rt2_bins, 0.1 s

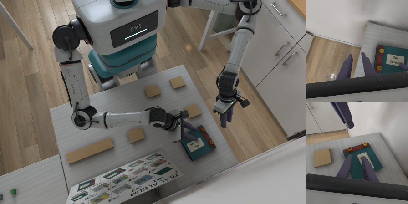R 550 55 62, 39 56 -73, 83 -56 1, 35. L 586 210 81, 38 3 -92, 22 -97 5, 31. Base. Camera 681 -284 1024, -34 25 -90, 54 84 3

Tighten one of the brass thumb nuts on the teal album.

0 127 120 124 132 126 120 186 125 120 127 126 137 140 193 128 128 128
